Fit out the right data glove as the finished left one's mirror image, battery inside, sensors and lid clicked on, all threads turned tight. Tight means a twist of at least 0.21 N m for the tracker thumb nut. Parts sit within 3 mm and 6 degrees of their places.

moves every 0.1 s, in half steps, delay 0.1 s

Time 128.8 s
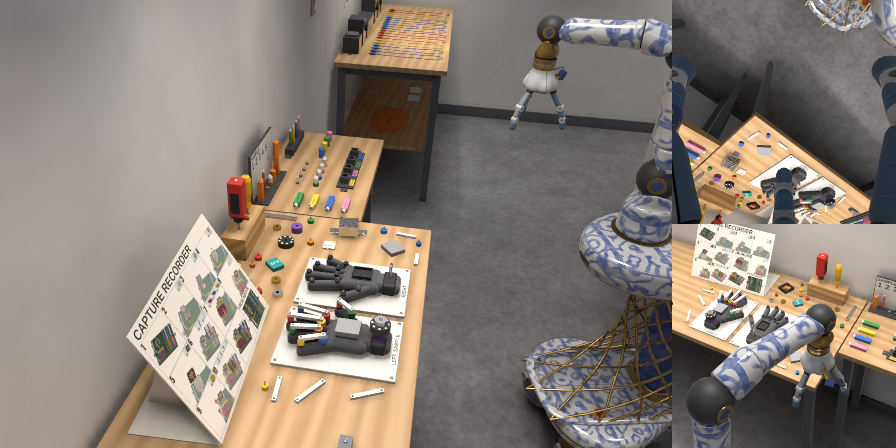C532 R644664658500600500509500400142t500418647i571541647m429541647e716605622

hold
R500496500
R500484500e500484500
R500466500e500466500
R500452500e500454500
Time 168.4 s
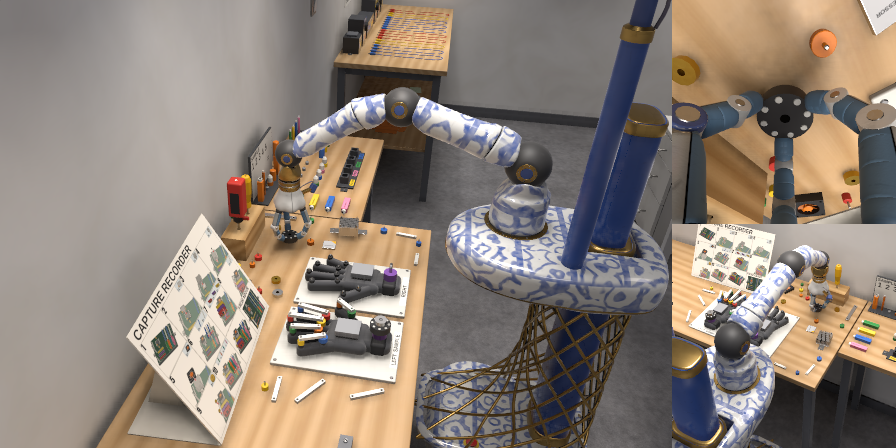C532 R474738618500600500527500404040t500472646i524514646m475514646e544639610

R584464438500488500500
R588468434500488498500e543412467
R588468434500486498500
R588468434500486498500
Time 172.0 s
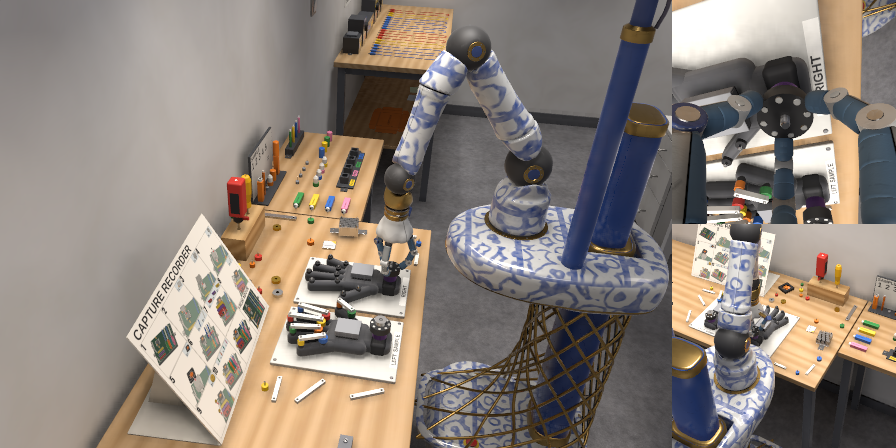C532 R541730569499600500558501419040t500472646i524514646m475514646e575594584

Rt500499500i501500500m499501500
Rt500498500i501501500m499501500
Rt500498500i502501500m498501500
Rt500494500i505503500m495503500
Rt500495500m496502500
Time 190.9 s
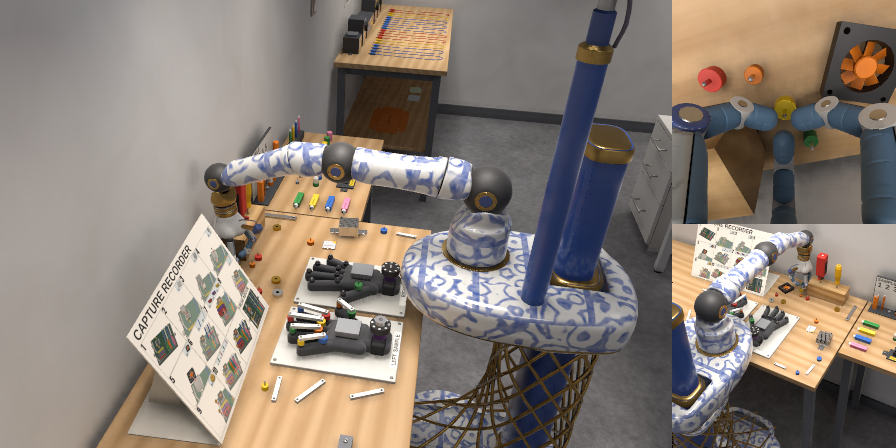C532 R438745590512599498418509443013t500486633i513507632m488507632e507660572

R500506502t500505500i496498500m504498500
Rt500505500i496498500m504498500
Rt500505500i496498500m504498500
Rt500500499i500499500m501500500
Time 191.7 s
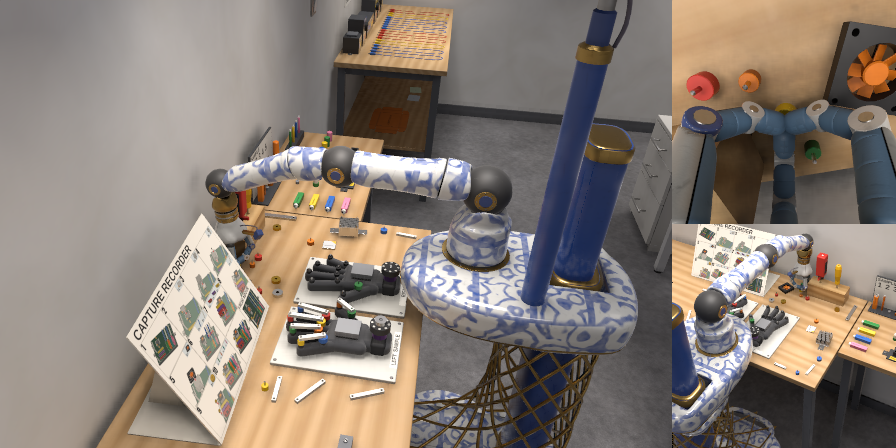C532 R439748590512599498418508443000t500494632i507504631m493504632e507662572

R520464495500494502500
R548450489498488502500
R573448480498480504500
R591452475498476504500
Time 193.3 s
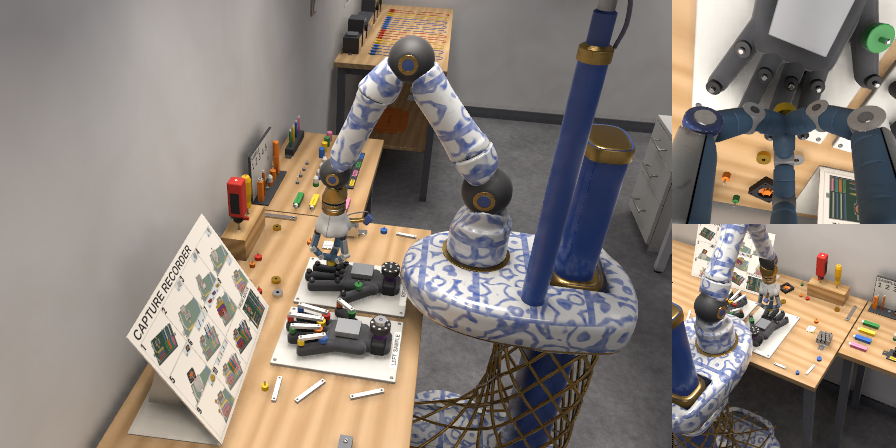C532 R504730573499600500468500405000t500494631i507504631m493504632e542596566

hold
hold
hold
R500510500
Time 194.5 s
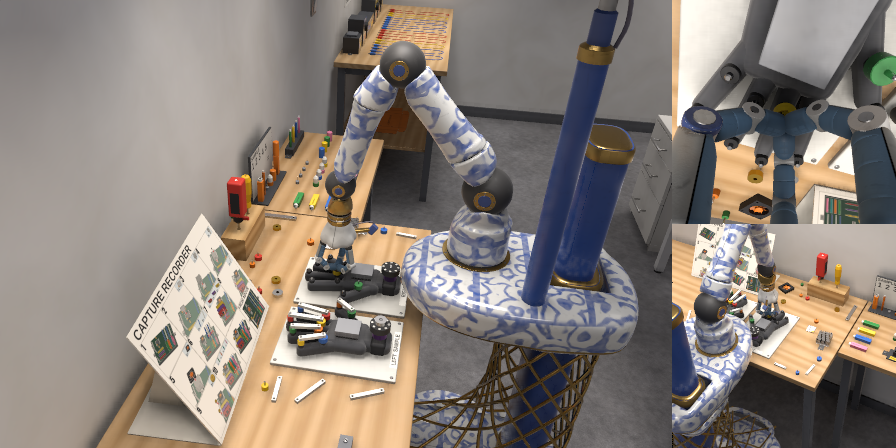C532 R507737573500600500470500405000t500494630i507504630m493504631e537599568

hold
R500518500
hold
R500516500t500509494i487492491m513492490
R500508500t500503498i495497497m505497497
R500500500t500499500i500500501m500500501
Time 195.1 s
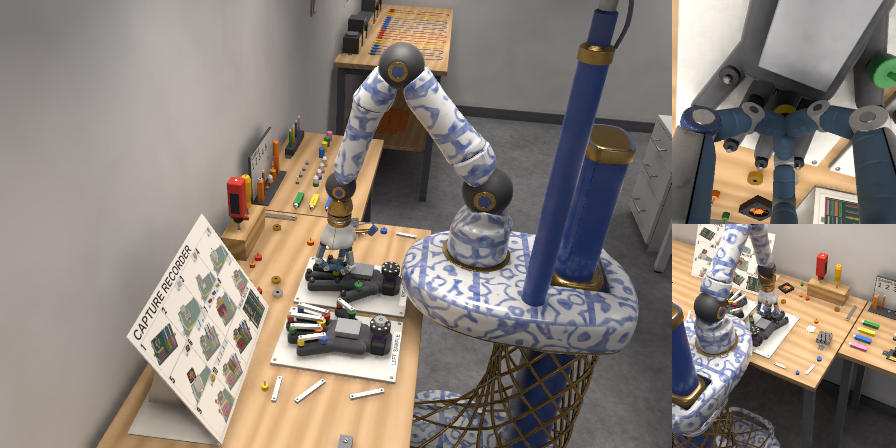C532 R507738573500600500470500405000t500494630i507505630m493504631e537600568

R500496500t500499500i501501500m499501500
R500494500t500498500i502501500m498501500
R500490500t500498500i502501500m498501500
R498486500t500497500i503502500m497502500
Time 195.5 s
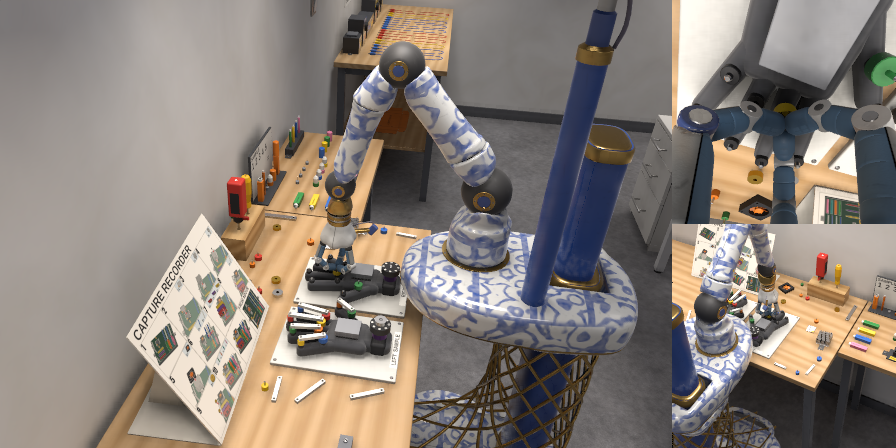C532 R507737573500600500470500405003t500492630i509505630m491505631e537599568

R492470504t500496500
R480460511500498500500t500496501i502501501
R459472523502490504500t500497502i502501502m498501501
R437496534504480510500t500498502
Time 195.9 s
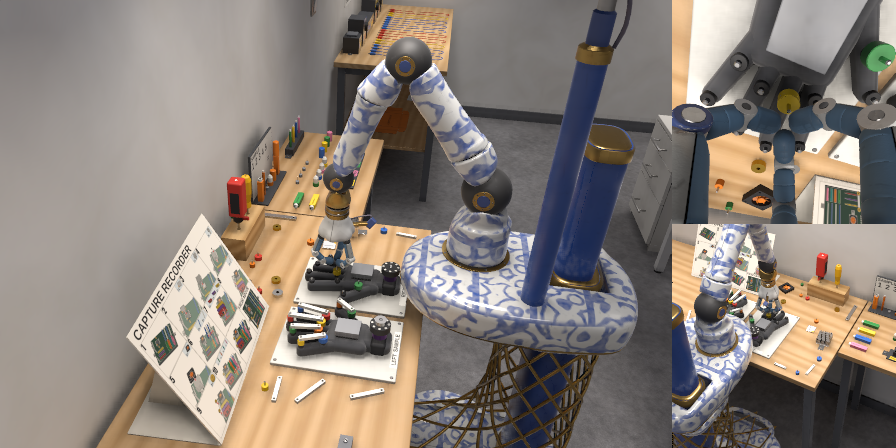C532 R505731574500600500470500405009t500488631i511507630m489507631e541596567

R419514544504474512500t500498501
R409518551506474512500
R401518553506474514500
R399518553508472514500
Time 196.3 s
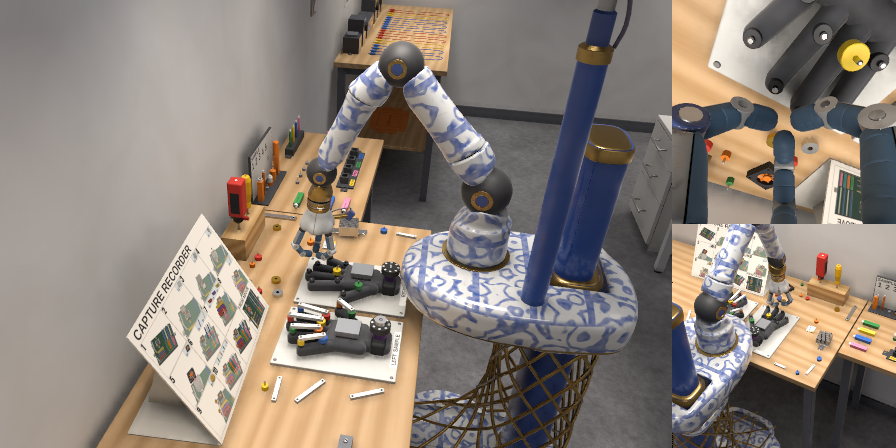C532 R489732582493600502486501401013t500485632i512507632m488507632e536602573

R399518555508472514500
R401518555508472514500
R405520553508474514500
R411518546510476514500e469552521
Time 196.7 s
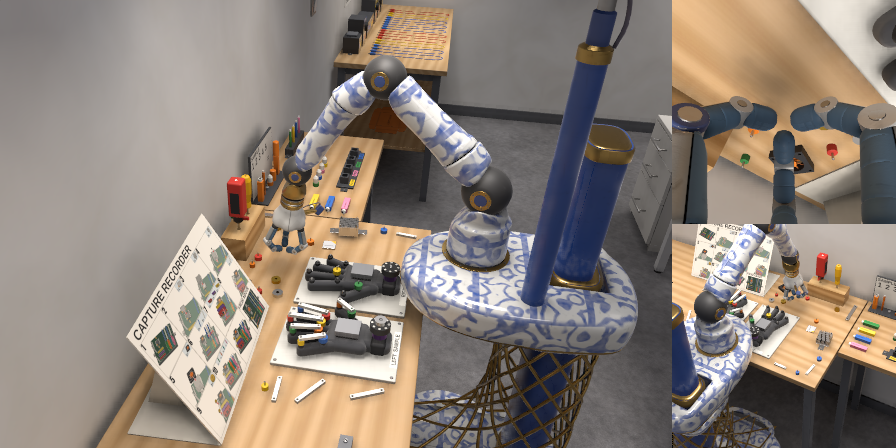C532 R468736593484599505505506400013t500485632i512507632m488507632e529612580

R429514538508482512500e474542513
R451508525506488508500
R474504515504494504500
hold
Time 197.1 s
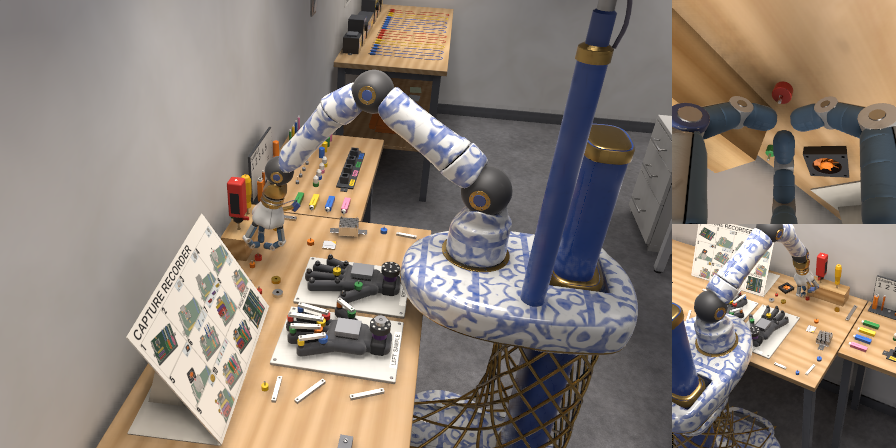C532 R453739601477597507518512402013t500485632i513507632m488507632e524621584

hold
R502500500500500502500
hold
hold
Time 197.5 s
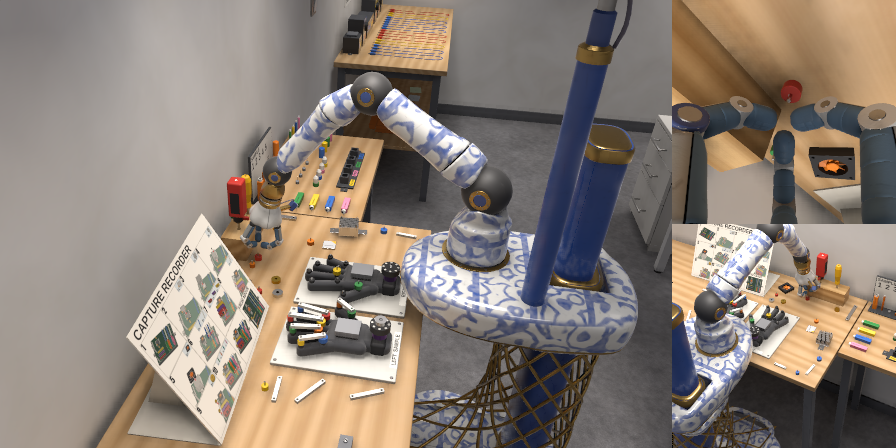C532 R452739602476597508519513403013t500485632i513507632m488507632e524622584

R502504500500498500500
R504510502502494500500
R500530502
R496546502t500503501i498499501m502499501
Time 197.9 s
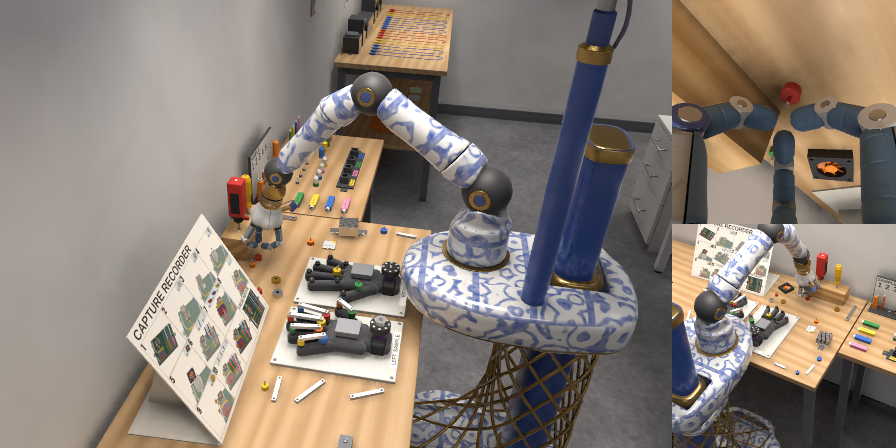C532 R452740602475597508521513403013t500485632i513507632m488507632e524622585

R496538502t500505501i496498501m504498501
R498518500t500505500
R500506500500500500500t500505500i495497500m505497500
Rt500505500i495497500m505497500
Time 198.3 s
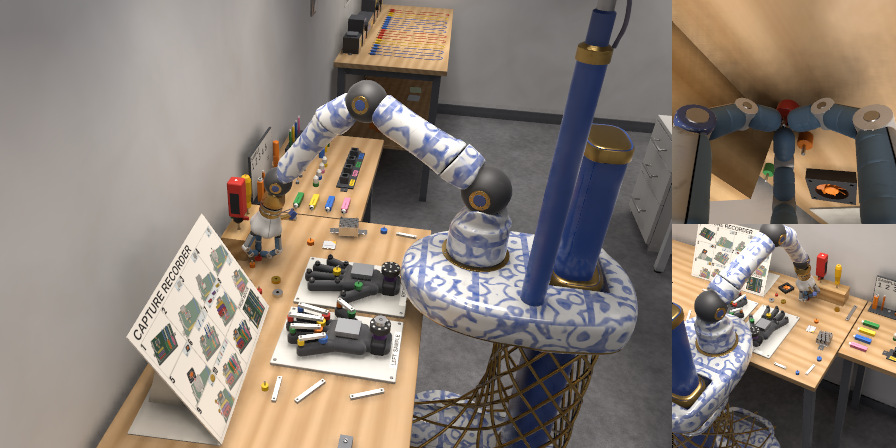C532 R451747602475597508522513403006t500489633i510506633m490506633e521627586

Rt500505500i495497500m505497500
Rt500502498i497498497m504497497
Rt500507493i490494490m511493489
Rt500512489i484490483m517490482
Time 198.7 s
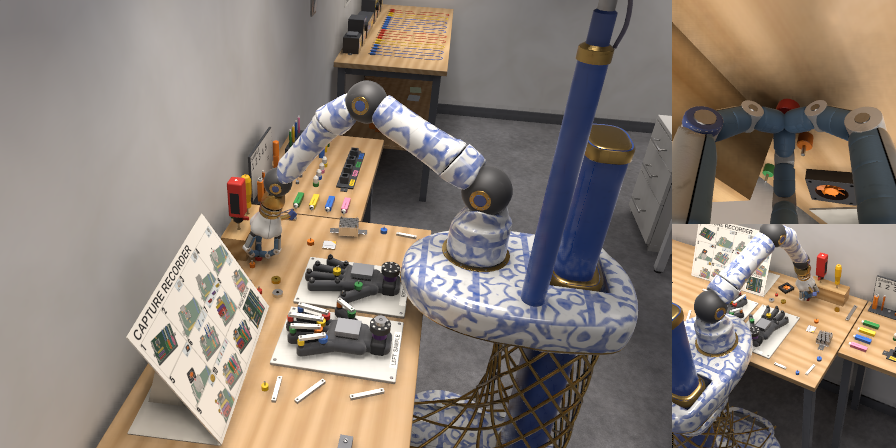C532 R451747602475597508522513403000t500492634i507504634m493504634e521627586

R502498498t500510492i487492488m513492488
R508486494498504500500i486493488m513492488
R520472487498508498500t500511492i484493486m515491486
R543462473494516496500t500509494i487494489m512493489
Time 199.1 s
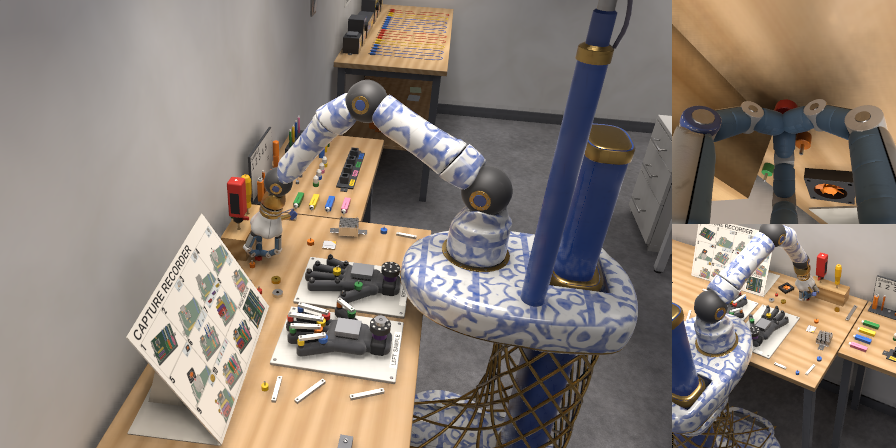C532 R452746602475597508521513403000t500493632i507503632m494504632e521626585

R565460456492526492500
R579458446490532490500i486494488m513492488
R584456442490536490500t500510492i484493486m515491486
R588456442488538490500t500512491i482492484m516490484
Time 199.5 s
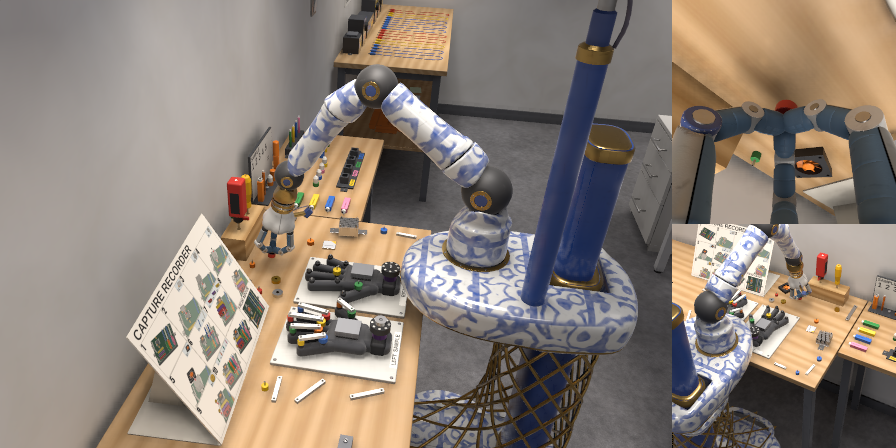C532 R464738594480598507505508400000t500493632i507503632m494504632e527614579

R590456441490538488500i482491483m517489483
R586458442490536488500
R582460444492536488500
R577472450492534488500
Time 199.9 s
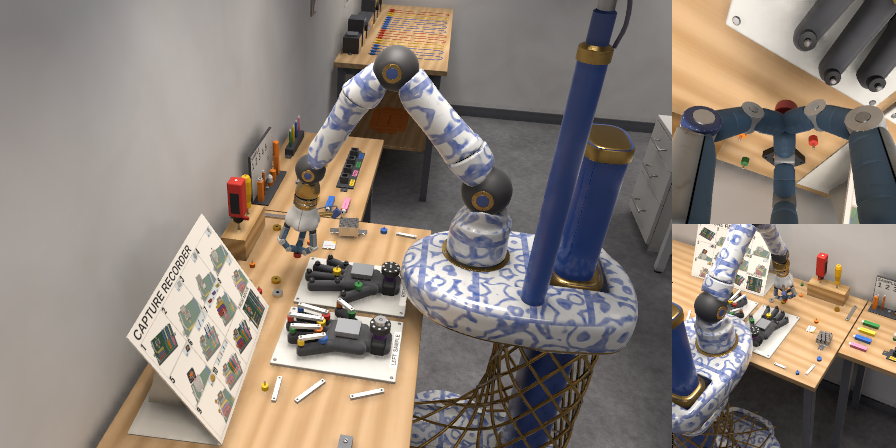C532 R482730582488599504479501402000t500493632i507503632m494504632e536601570

R571488452494530488500
R573506450494530488500
R577518448494532488500
R561524460496524492500i481492482
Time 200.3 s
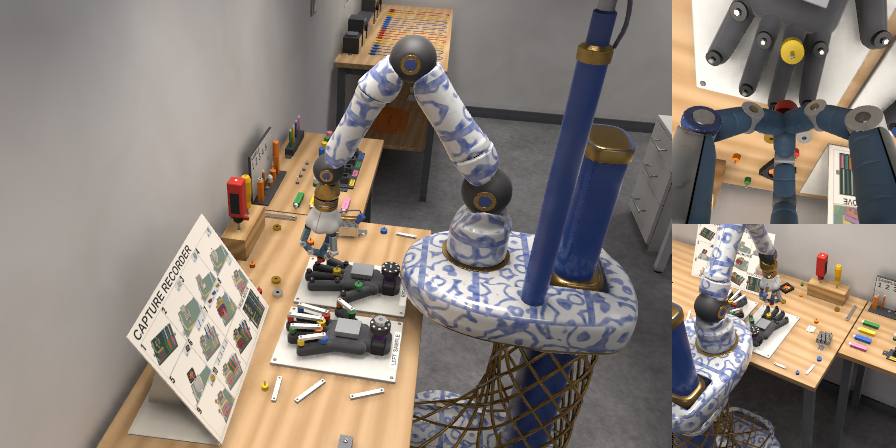C532 R498727571496600501457499410000t500493632i507503632m494504632e543595564

R535526477498514494500
R516518492t500510492i483493484m515490485
R504508498500502498500t500508494i486495488m512492488
hold
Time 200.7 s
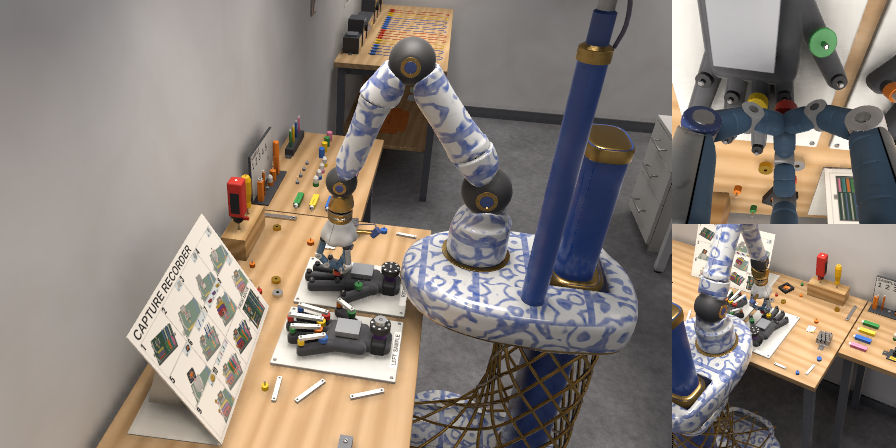C532 R507731566500600500446500416000t500493632i507503632m494504632e541595561

Rm512492489
hold
R500502500504500502500
R498506502506500506500
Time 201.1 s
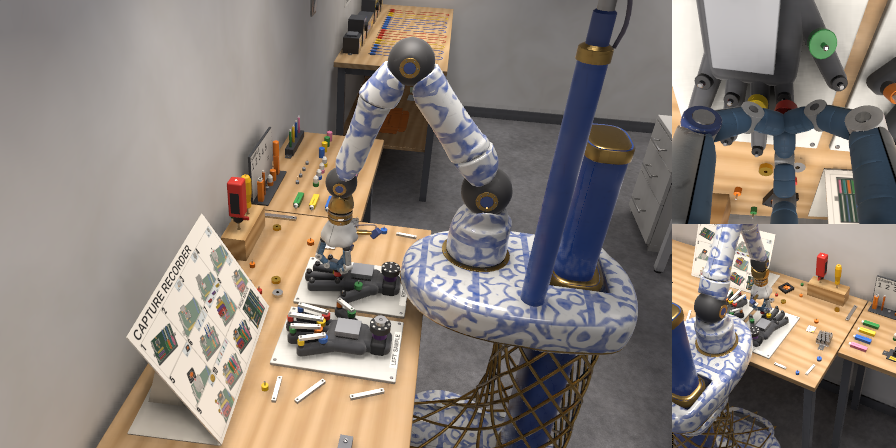C532 R507732566500600500446500416000t500493632i507503632m494504632e541595561

R498510500506500506500
R500510500506500504500
R500512500
R500514500
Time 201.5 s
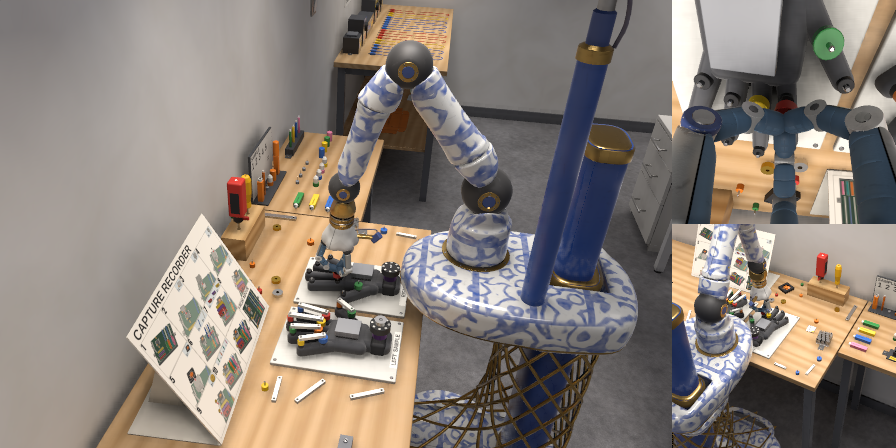C532 R507734566497600505446502416000t500493632i507503632m494504632e540596558

R500516502
R500516500
R500520500
R500526502i483495486m514490487
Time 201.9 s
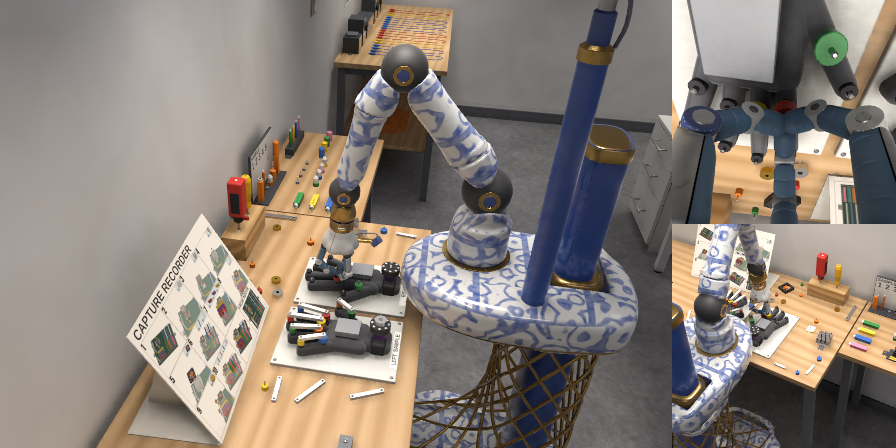C532 R507736566496600505446502416000t500493631i507503632m493504632e537598557

R500524502t500511492i484491486m516490486
R498522500t500512493i482490486m518489485
Rt500512493
hold
R498518502t500509495i486492490m514492490
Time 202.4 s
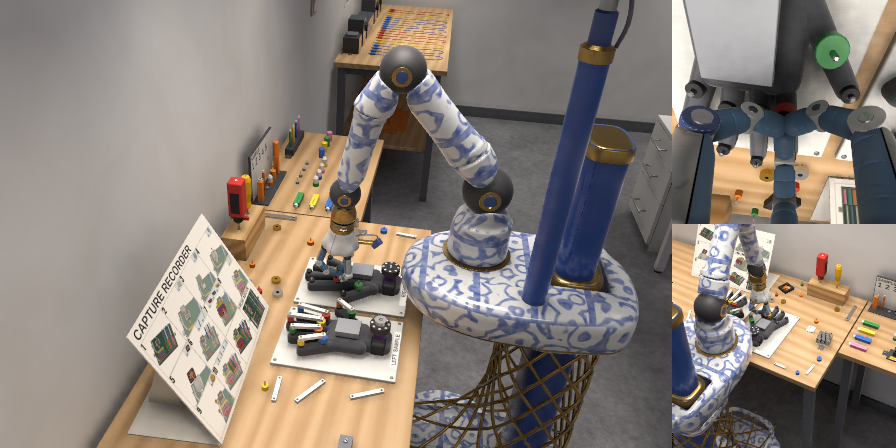C532 R507737566496600505446502416000t500493630i507504630m493505631e536598557

R498510502t500503498i495497497m505497497
R498500502t500499500i500500501m500500501
R498496502t500498500i501501500m499501500
R498494502t500498500i502501500m498501500
R500492500t500497500i502501499m497501500
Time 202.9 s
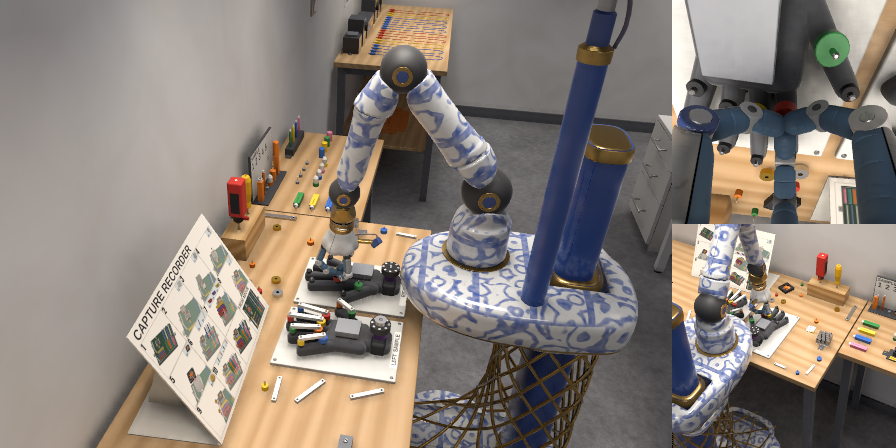C532 R507737566497600505446502416001t500492630i508504631m493505631e537598557

R498486500t500497500i502502499m497501500
R492474498t500497501i502502500m497501500
R478464499500496500500t500497502i503502502m497501501
R450480497496488500500t500497502
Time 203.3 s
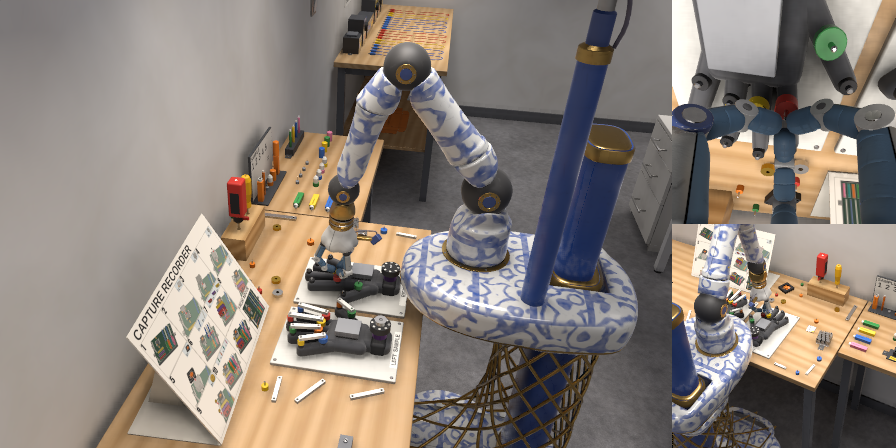C532 R506733566497600505446502416007t500489630i510506630m490506631e539596557

R422502498492482498500m498501501
R400518501490478498500t500498501e449544533
R392522499490476500500
R388524497488474500500
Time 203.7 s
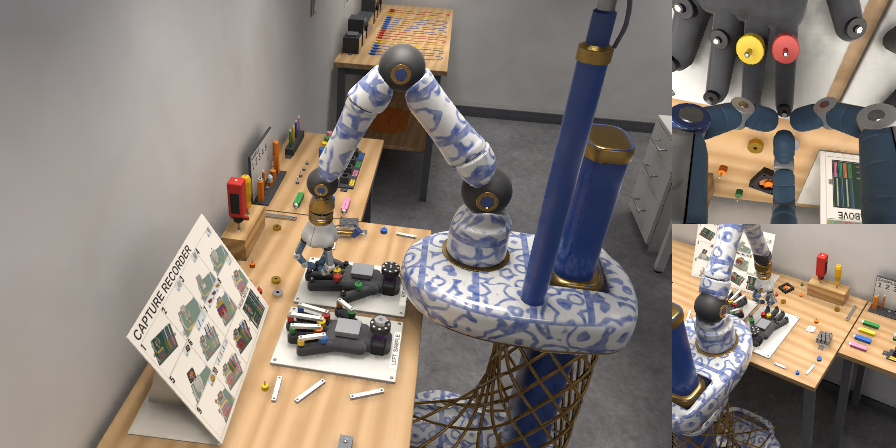C532 R492732565498600500456499410012t500486632i512507632m488507632e535600561

R388524499488474500500
R392522501490476502500
R400520499490478504500
R422516498492484504500
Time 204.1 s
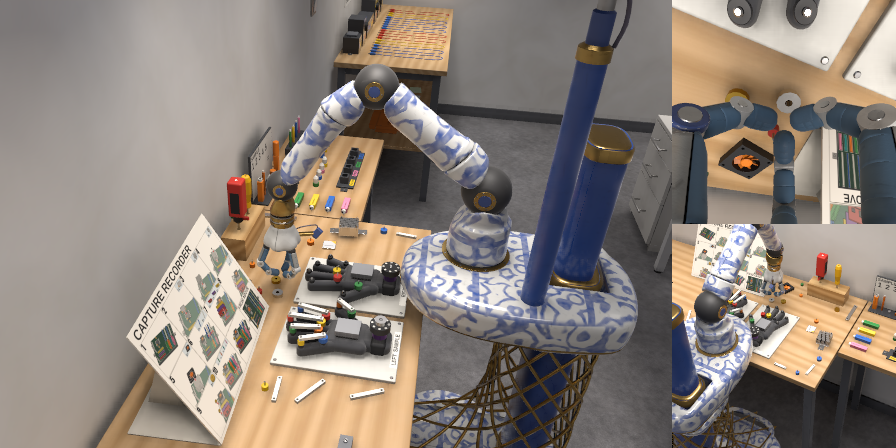C532 R469737565499600492473492404013t500485632i512507632m487507632e524613569

R446512499494488504500
R472506499
hold
hold
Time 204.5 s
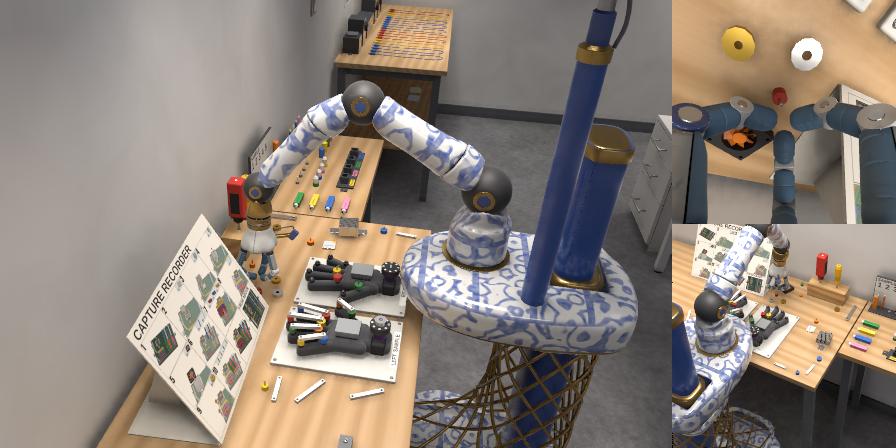C532 R457739564498599488482488402013t500485632i512507632m487507632e518623572

hold
R500508500
R500516500
R500520500
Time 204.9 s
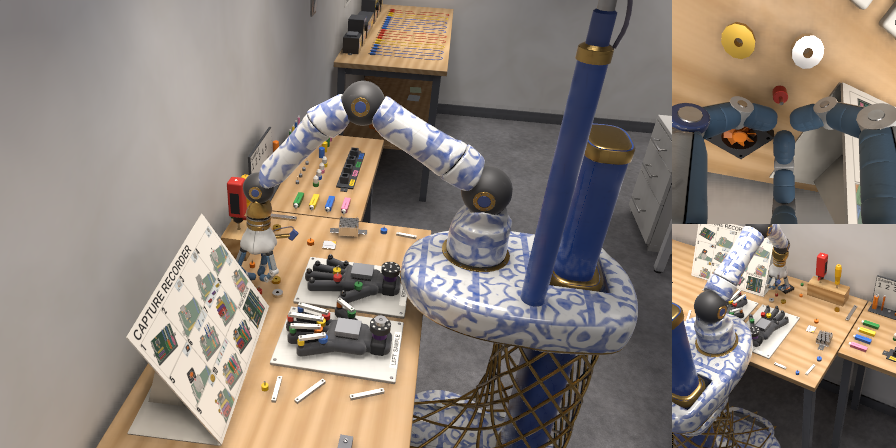C532 R456740564498599488482487402013t500485632i512507632m487507632e518623572

R500520500
R500524498
R500528498t500503500i498499500m502499500
R500522500t500505500i496498500m504498500
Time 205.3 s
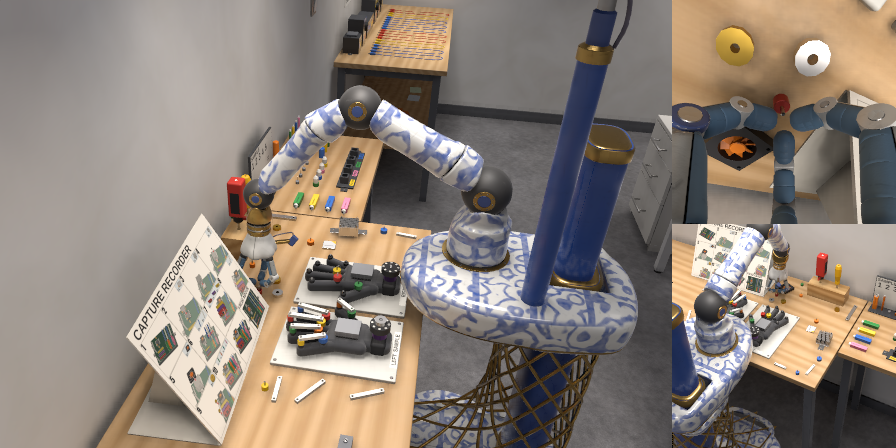C532 R456744564498599488482487402013t500485632i512507632m487507632e516626572

R500512500
Rt500504500i496498500m504498500
R500504500t500504500i496498500m504498500
R500502500t500504500i496497500m504497500
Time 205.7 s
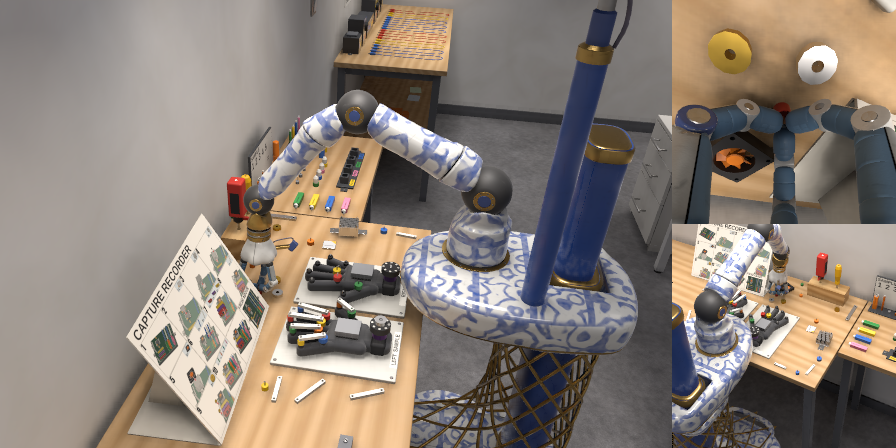C532 R456747564498599488482487402004t500490632i508505632m491505632e515628572

Rt500500501i500499500m500499500
Rt500504496i493496494m507496494
Rt500509492i487492488m513492488
R502498500t500513489i483490483m518490483
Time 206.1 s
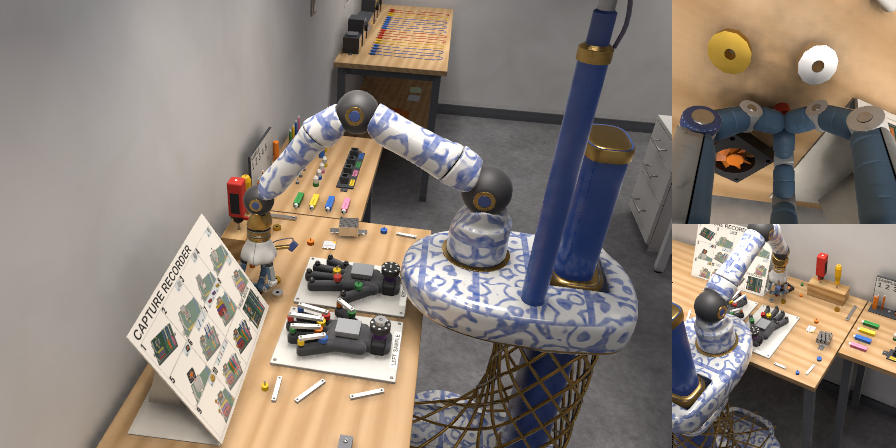C532 R456748564498599488482487402000t500492633i507504632m493504632e515628572

R510484504i484491485
R522468509502498500500m517490484
R547458519506494500500
R573458524508490498500
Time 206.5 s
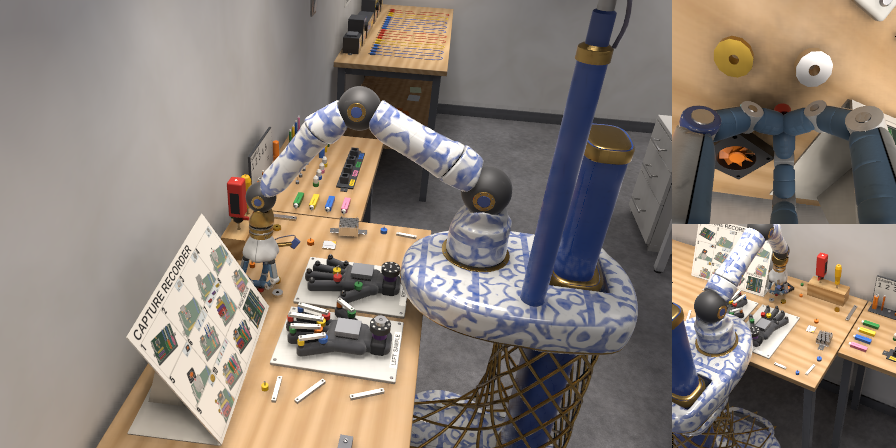C532 R458745565498599488482488402000t500493632i506503631m493504632e517625573

R587456528510488498500
R591454532510488498500
R589456530510490498500
R583462526508490496500e550444487
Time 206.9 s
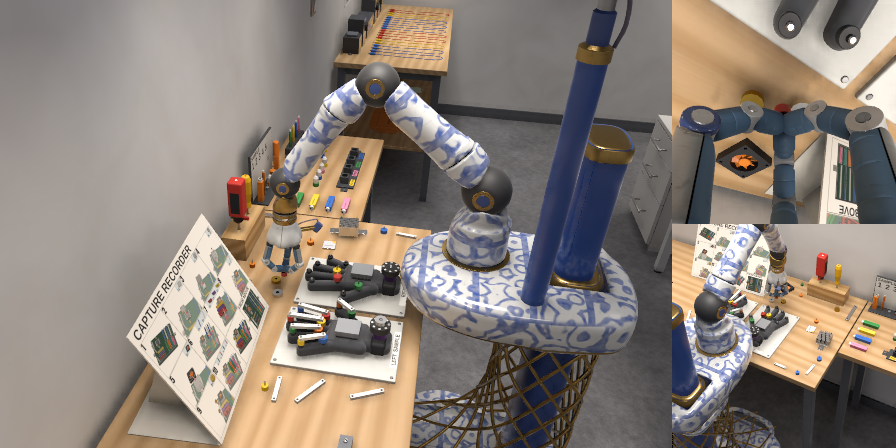C532 R475736571498600495489495401000t500493632i506503631m493504632e527610572

R561480520506492496500
R538496513504496498500
R518504508502498498500
hold
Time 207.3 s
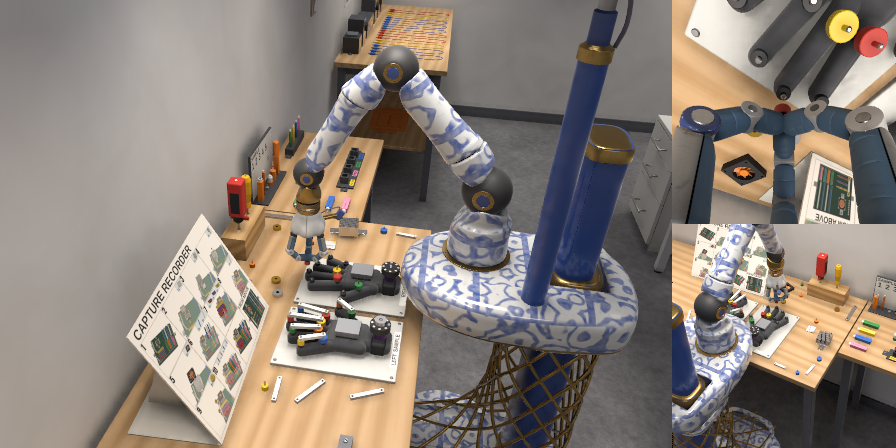C532 R488731575499600499495499400000t500493632i506503631m493504632e535602571

hold
hold
R498508498502500500500
R498516498
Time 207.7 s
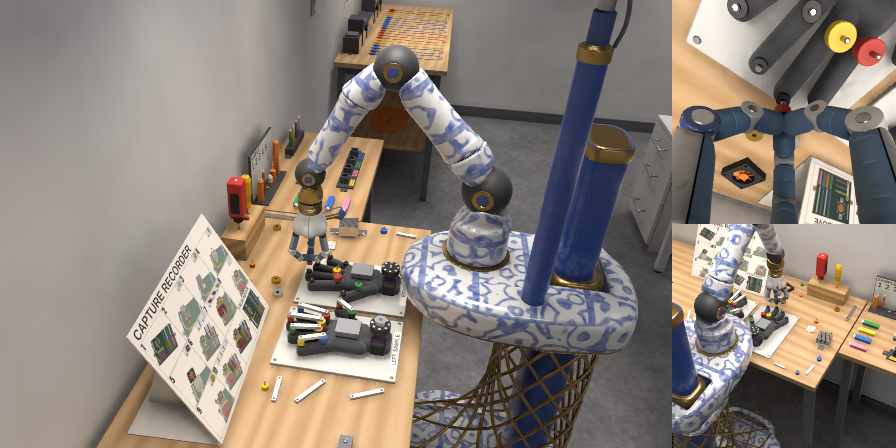C532 R489731575500600499495499400000t500493632i506503631m493504632e535602571

R500518498
R500516498
R500516498
R500516500
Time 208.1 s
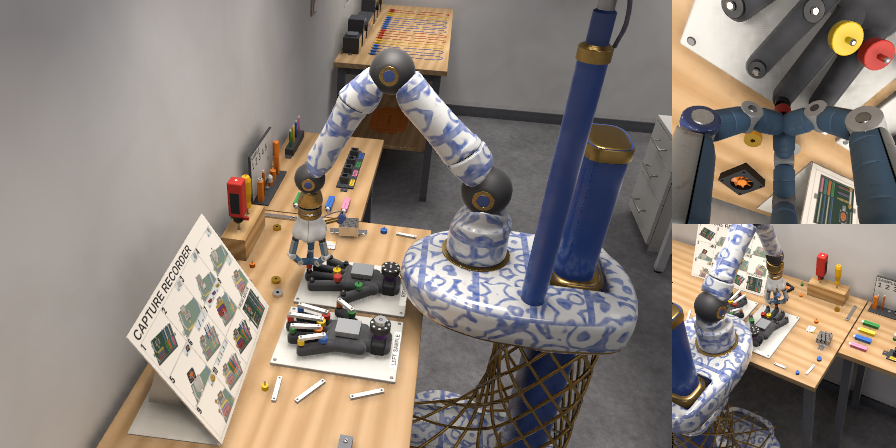C532 R488735575500600500495500400000t500493632i506503631m493504632e533604570

R500520500
R502524500t500513489i484492486m516490485
R502524500t500512490i483491485
hold
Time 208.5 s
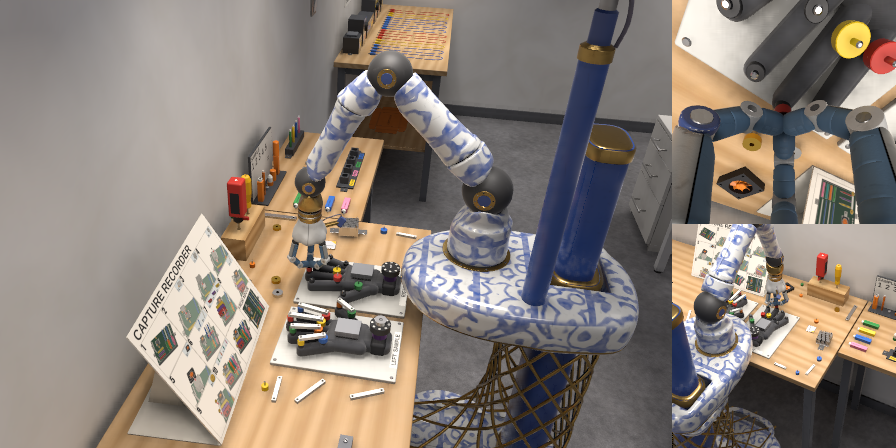C532 R488737575500600500495500400000t500492631i506503630m493504631e531605571

hold
hold
R502510498t500507496i491495494m509495494
R500500498t500501500i499500500m501500500
R500498500t500499500i501500500m499500500
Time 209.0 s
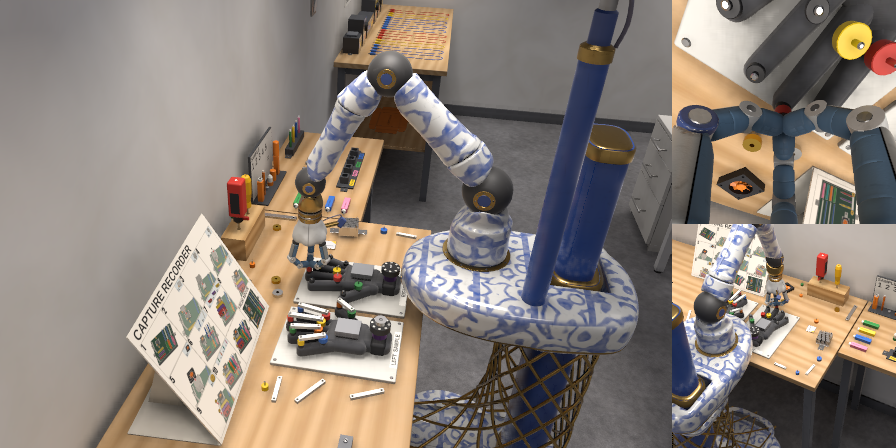C532 R488737575500600500495500400000t500492630i506503630m493504630e531605571

R500494500t500498500i501501500m499501500
R500490498t500498500i502501500m498501500
R500486500t500497500i502502500m498502500
R500474510t500497500i503502500m497502500
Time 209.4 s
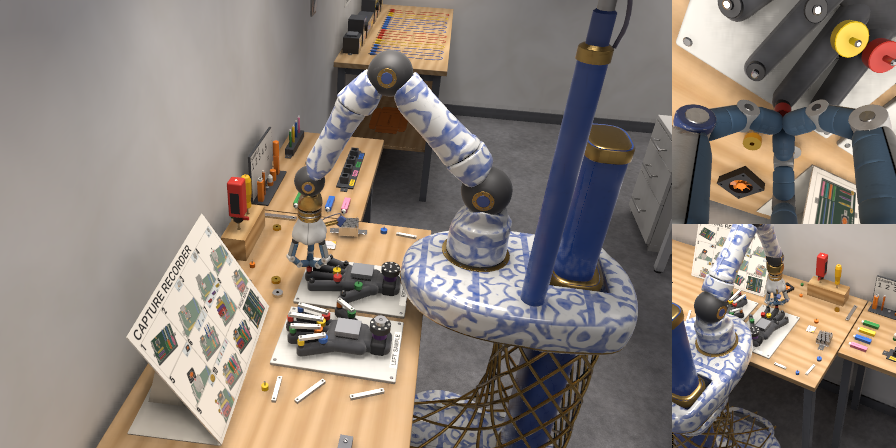C532 R488736575500600500495500400002t500490631i508504630m492504631e532605571

R501464524t500497501i504503501m497502501
R499478554500502500500t500498501i503502502m497502501
R500504582t500498501m498501501
R499520600500504500500i502501501m498501501
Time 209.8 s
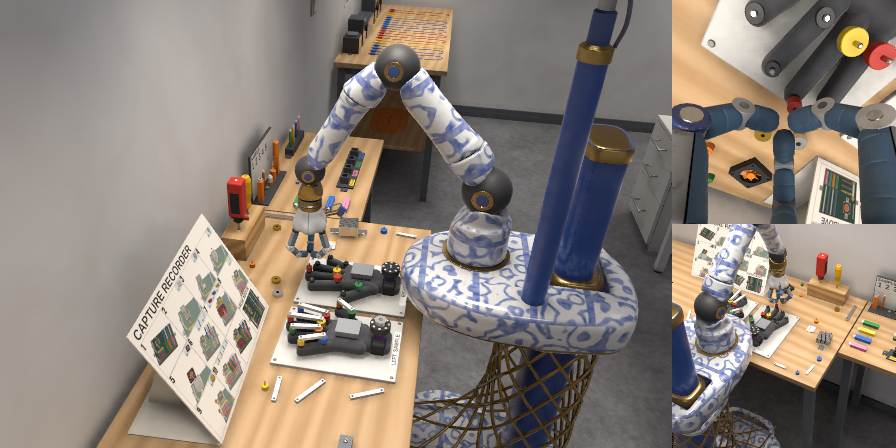C532 R488730580500600500495500400010t500487632i511506631m489506631e536602573

R499524604i501501501
R499522604500504500500
R499522602
R499522598
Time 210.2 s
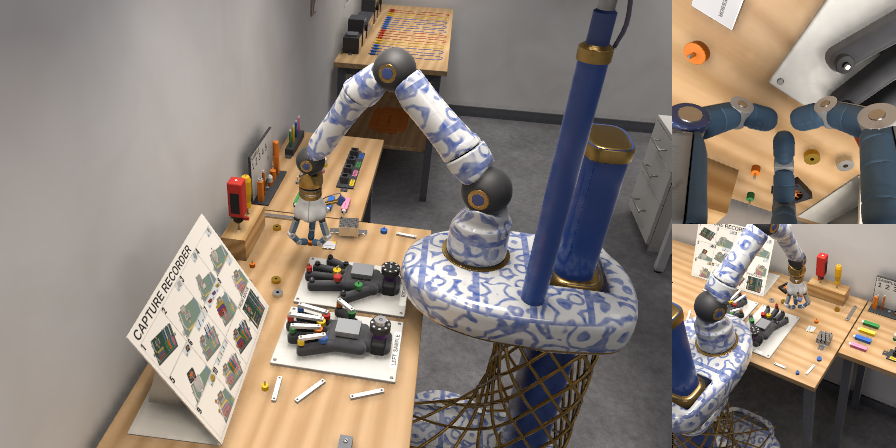C532 R488735601500600500492500400013t500485632i513507632m487507632e535608586

R500520588502502500500
R500514570
R499510548500502502500
R501504524
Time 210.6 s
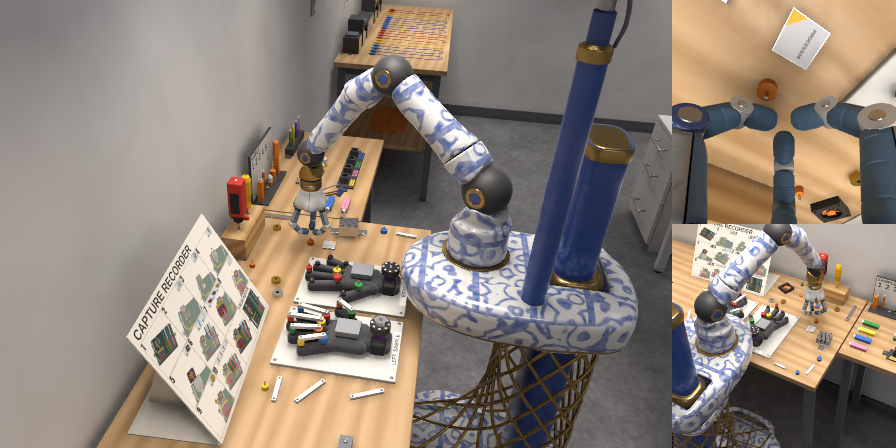C532 R488739620501600500491500400014t500485632i513507633m487507632e536615596

hold
R500500498502500500500
hold
hold
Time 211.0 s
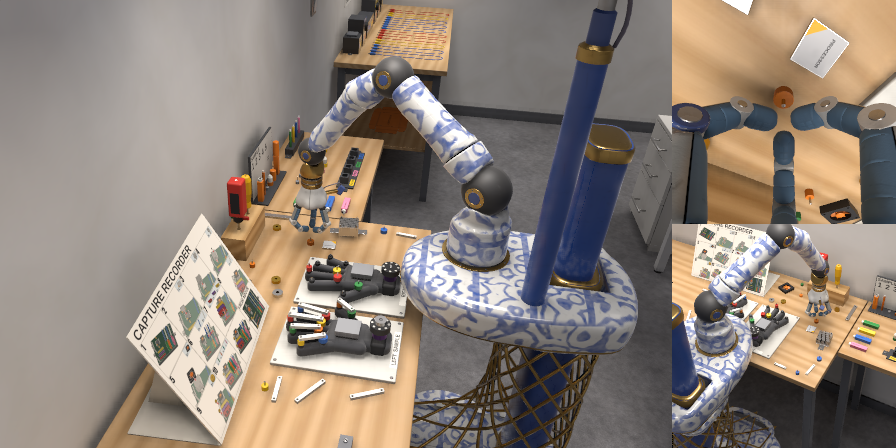C532 R488739623500600500490500400014t500485632i513507633m487507632e536617598

R500508500
R498516500
R498520500
R500518500
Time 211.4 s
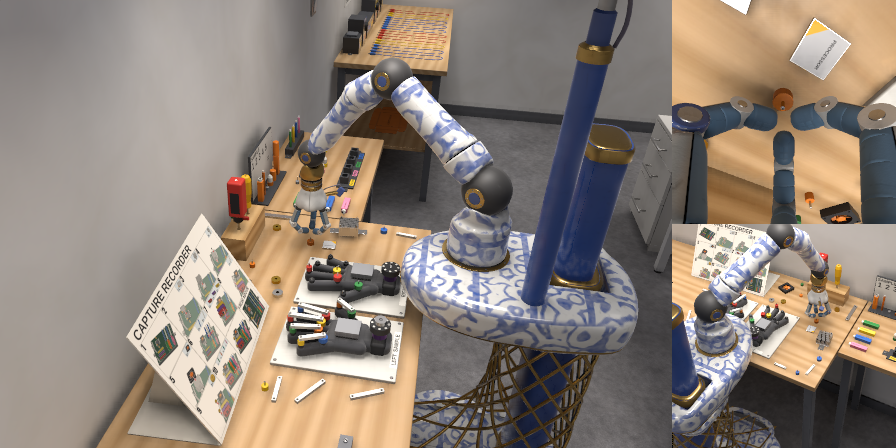C532 R487741623500600500490500400014t500485632i513507633m487507632e535618598

R500524500
R500528500t500502501i498499500m502499501
R500522500t500505501i496497500m504498501
R500512500t500505500i496497500m504498500
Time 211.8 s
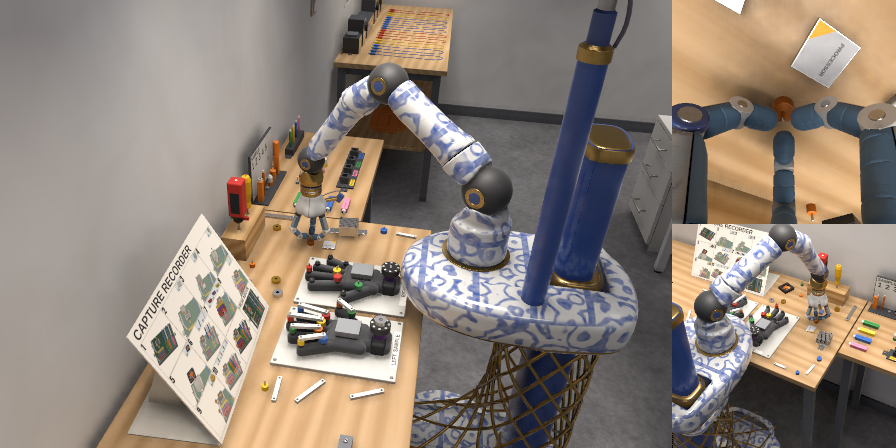C532 R487746623500600500490500400013t500486632i513507633m487507632e534621599

Rt500505500i495497500m505497500
R500502500t500505500i495498500m505497500
Rt500505500i495498500
Rt500502498i496498497m504498497
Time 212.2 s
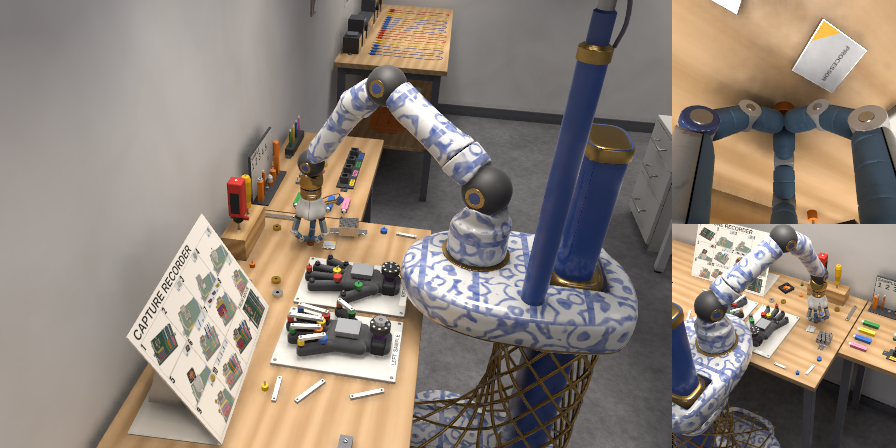C532 R487748623500600500490500400002t500492633i508504633m492505633e533622599

Rt500507493i490494490m511494490
Rt500512489i484490483m517490483
R500498498t500513489i482490482m518490482
R504482492t500512491i483490484m517490484
